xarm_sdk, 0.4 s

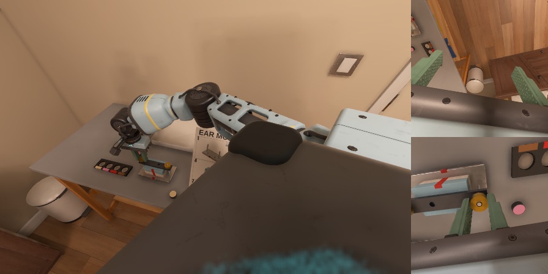R 594 -189 885, 0 0 -100, 85 53 0, 25. L 459 175 1281, 0 0 -100, 0 100 0, 110. Base. Head -47 44. Camera 93 -61 1429, 49 -53 -69, -74 -68 0
right.set_servo_cartesian([593.6, -189.3, 884.8, 179.8, -0.1, 122.3])
right.set_gripper_position(194)
left.set_servo_cartesian([458.6, 175.1, 1280.7, -179.9, 0.2, 180.0])
left.set_gripper_position(850)
base.move(0.0, 0.0, 0.0)
head.move(-47.4, 43.8)

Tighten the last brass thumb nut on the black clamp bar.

right.set_servo_cartesian([594.2, -188.6, 884.7, 179.8, -0.1, 70.2])
right.set_gripper_position(0)
left.set_servo_cartesian([458.8, 175.3, 1280.6, -179.9, 0.1, 180.0])
head.move(-47.2, 43.8)
